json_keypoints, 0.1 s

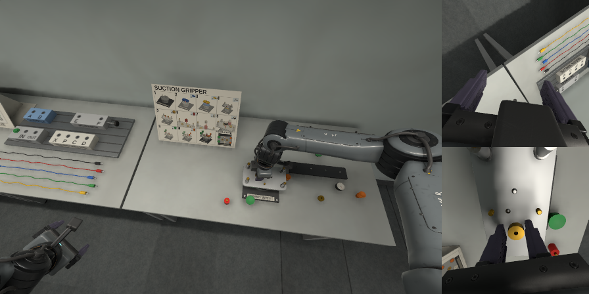R 456 -234 109, 0 0 -100, -98 19 0, 33. L 347 423 243, 41 24 -88, 73 49 47, 94. Base. Camera 224 -15 849, 47 -11 -87, -22 -98 0
{"right": {"points": [456.6, -234.6, 228.6, 482.4, -239.5, 108.6, 430.5, -229.4, 108.7]}, "left": {"points": [298.6, 395.0, 348.7, 389.4, 451.3, 269.7, 305.6, 395.7, 216.0]}, "base": [0.0, 0.0, 0.000]}

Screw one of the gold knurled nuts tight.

{"right": {"points": [456.7, -234.3, 228.5, 481.7, -226.6, 108.5, 431.0, -242.0, 108.6]}, "left": {"points": [298.7, 394.9, 348.9, 389.5, 451.2, 269.9, 305.8, 395.5, 216.2]}, "base": [0.0, 0.2, 0.000]}
